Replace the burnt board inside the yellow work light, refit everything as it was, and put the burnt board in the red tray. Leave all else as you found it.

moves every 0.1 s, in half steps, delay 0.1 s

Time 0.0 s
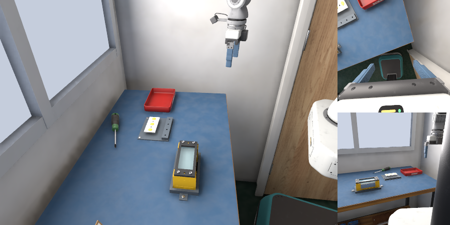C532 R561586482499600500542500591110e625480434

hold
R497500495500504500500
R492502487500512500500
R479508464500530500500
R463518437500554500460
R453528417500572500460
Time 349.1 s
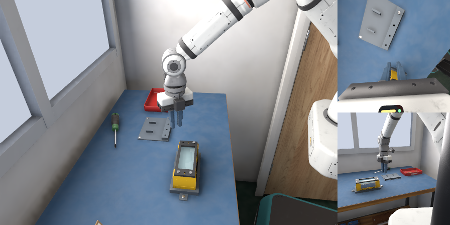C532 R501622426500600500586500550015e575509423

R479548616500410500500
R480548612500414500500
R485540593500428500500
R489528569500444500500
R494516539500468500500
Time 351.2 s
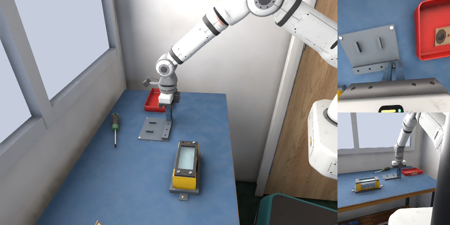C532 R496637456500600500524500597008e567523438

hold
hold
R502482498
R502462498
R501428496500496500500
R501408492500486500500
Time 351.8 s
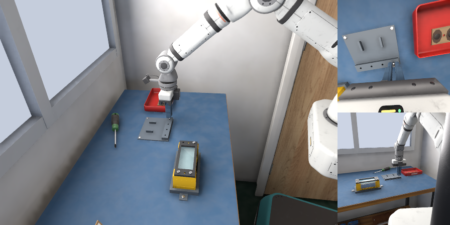C532 R496630456500600500523500597008e570519437

R504412476500456500500
R511438457498424500500
R513470441498400500500
R512488435498390500500
R515500432500384500500
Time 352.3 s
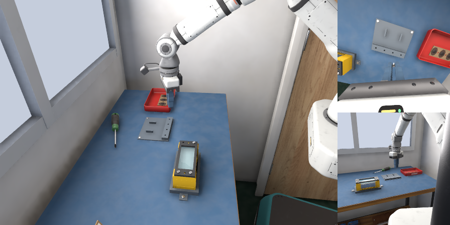C532 R498616445500600500459500591008e576509430

R515500432500382500500
R517500432498382500500
R515498432498382500500
R515500432500382500500
R515500434500382500500
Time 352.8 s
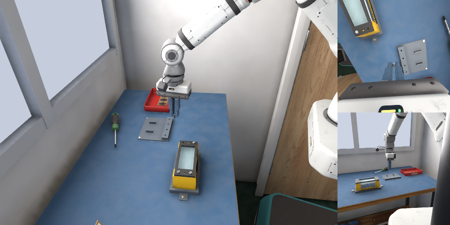C532 R502616428500600500401500512008e578505422

R515500434500382500500
R515498434498382498500
R515498432498382498500
R515500434498384500500
R516502438498390500500
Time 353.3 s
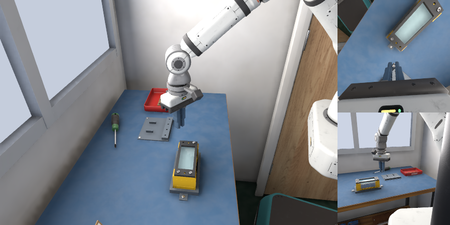C532 R506616411500600500439500421008e580503414

R513504443498402500500
R508512461500430500500
R505520479500460500500
R504516490500484500500
hold
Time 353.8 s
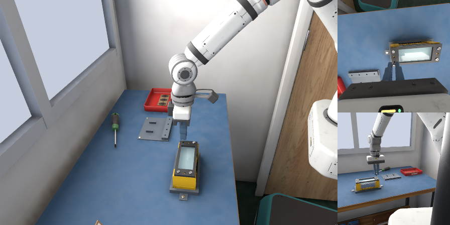C532 R508619402500600500488500401008e580504409

R500500500
hold
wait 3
R500500500
R498504500
R498506498
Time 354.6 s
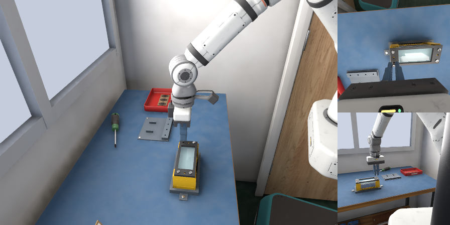C532 R508620402500600500487500401008e580504409

R498508498500498500500
R500508500
R500508500
R500510500
R500510500
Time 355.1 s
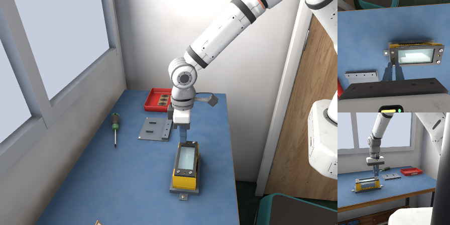C532 R508622402500600500488500401008e579505409

R502510500
R500500500
hold
hold
hold
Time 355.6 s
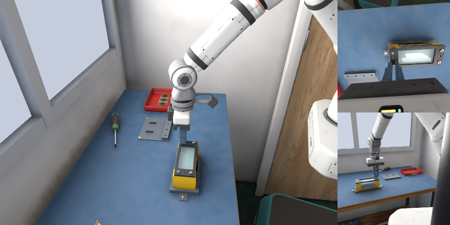C532 R507622402500600500488500401008e579505409

hold
hold
R502496500
R502494500
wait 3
R500500500
R502502500
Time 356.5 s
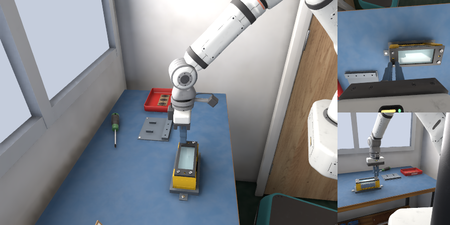C532 R508622402500600500488500401008e579505409

R502506500
R502508500
R500508500
R500500500
hold
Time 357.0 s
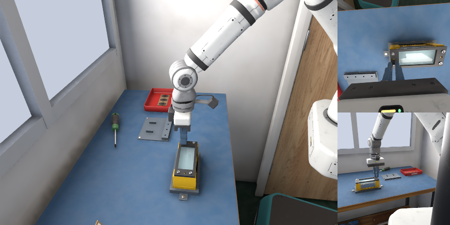C532 R508623402500600500488500401008e579505409

hold
R500496500
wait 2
R500498500500508500500
R500502500500550500500
R500504500500596500500
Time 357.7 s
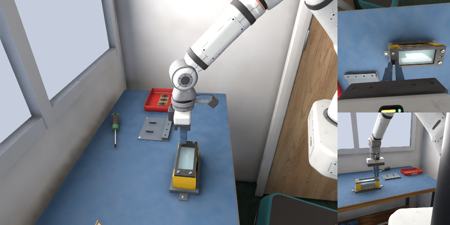C532 R508623402500600500484500401008e579505409

R500502498500624502500
R500500498502628502500
R500500498502628500500
R500500498500628500500
R500500500500630500500
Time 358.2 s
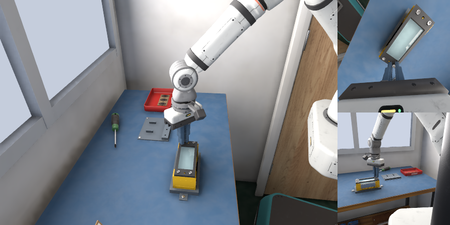C532 R508623402500600500410500456008e579505409

R500500500500630500500
R500500500500630500500
R500500500502628500500
R500500500502628500500
R500500500502628500500
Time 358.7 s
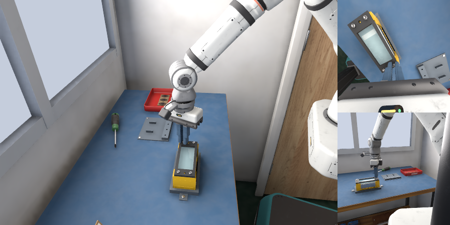C532 R508623402500600500428500570008e578505409

R500500500500630502500
R500500500500630502500
R500500500500630500500
R500500500500628500500
R500500500502628500500
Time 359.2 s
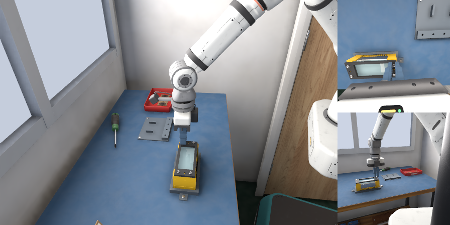C532 R508623402500600500532500595008e578505409

R500500500502630500500
R500500500500630500500
R502500500500628502500
R502500500502628502500
R502500498502630500500
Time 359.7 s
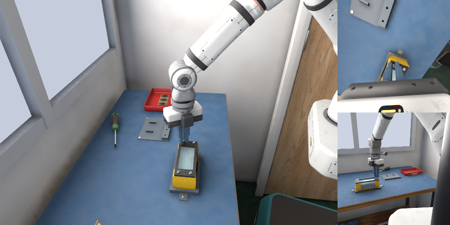C532 R508623402500600500597500523008e578505409

R500500498500630500500
R500500498500628500500
R500500498500628500500
R500500498502614500510
R500500500500532500507
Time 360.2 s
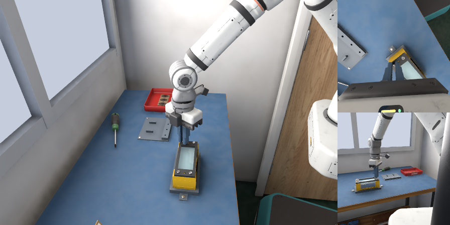C532 R508623402500600500555500416008e578505409

R500500500500438500500
R500500500500382500500
R500498498500370500500
R498498500498370500500
R498498500498372500500
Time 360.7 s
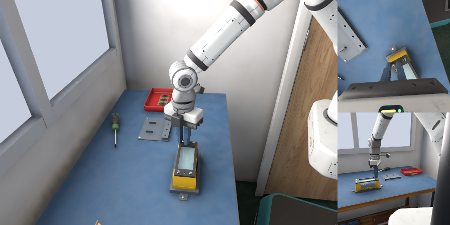C532 R508623402500600500594500465015e578505409

R500500502498372500500
R502500500500370500500
R500500500500370500500
R500500500500372500500
R500500500498372498500
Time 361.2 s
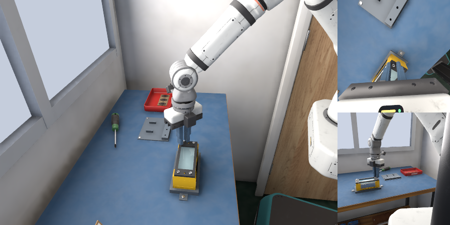C532 R508623402500600500572500569015e578505409

R500498500498370498500
R500498500500370500500
R500500500500372500500
R502500500500372500500
R500500500498370500500
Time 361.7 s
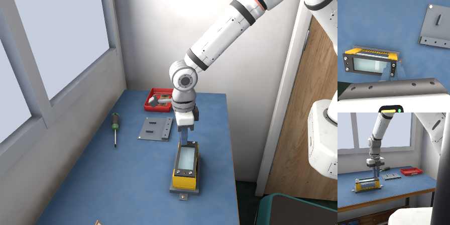C532 R508623402500600500470500595015e578505409

R500500500500370500500
R500500500500372500500
R500500498500372500500
R500500500500370498500
R500498500500370500500
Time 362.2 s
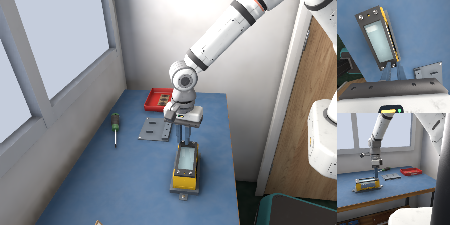C532 R508623402500600500403500525015e578505409

R500498500498380500500
R502500500498422500500
R500500500500466500500
R500500500
hold
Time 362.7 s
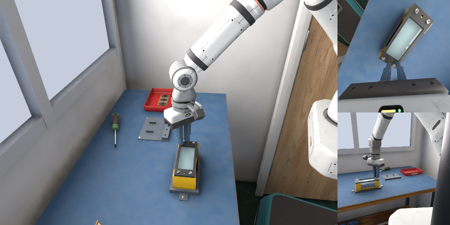C532 R508623402500600500415500447015e578505409

hold
R500498500500552500485
R500496500500600500500
R500496500502628500500
R500498500502628500500
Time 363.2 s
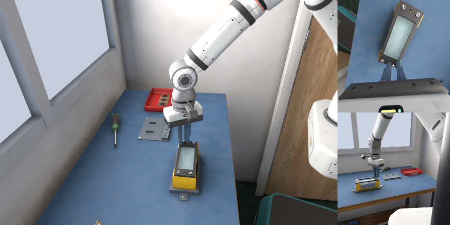C532 R508623402500600500401500488009e579505409

R500498500500630500500
R500498500500628500500
R500498500502628500500
R500498500502628500500
R500498500502630502500
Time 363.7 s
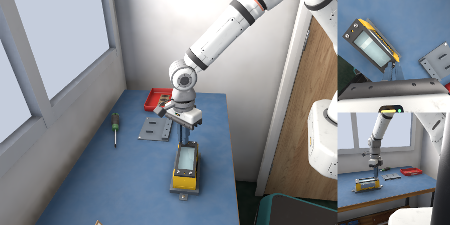C532 R508623402500600500437500577008e578505409

R502498500500630502500
R502498500500630500500
R500498500500630500500
R500498500502630500500
R500498500502628500500
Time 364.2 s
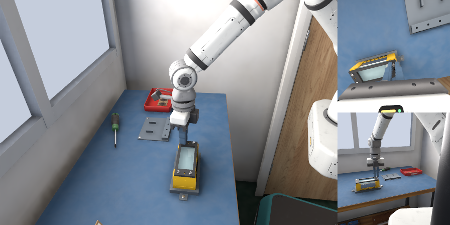C532 R508623402500600500553500585008e578505409

R500498500502628500500
R500498500500628502500
R500498500502630502500
R502498500502630502500
R500498498500630500500
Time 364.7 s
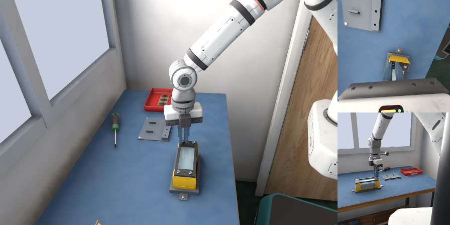C532 R508623402500600500599500489008e578505409

R500498498500628500500
R500498500500628500500
R500498500502612500510
R502498500500530500507
R500498500500438500500
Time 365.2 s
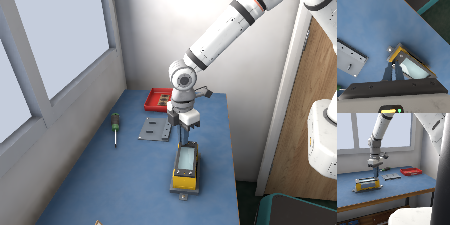C532 R508623402500600500542500409012e578505409

R502500500500384500500
R500500500500372500500
R500500500498370500500
R500498500498370500500
R500500500498370500500
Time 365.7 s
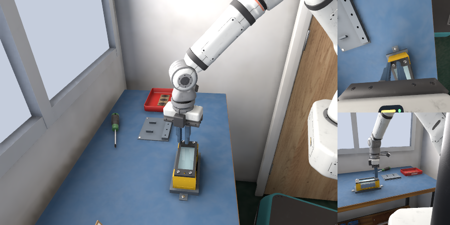C532 R508623402500600500599500486015e579505409

R500500500500372500500
R500500500500372500500
R500500500500370500500
R500498500500370500500
R500498500500372498500
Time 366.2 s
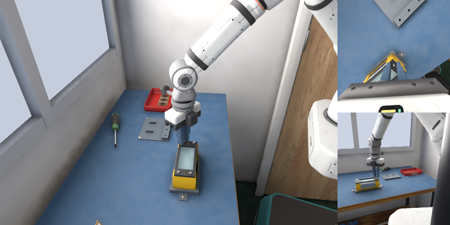C532 R508623402500600500555500583015e579505409

R500498500500372498500
R500500500498370498500
R502500500498370500500
R502500500498372500500
R502500500500372500500
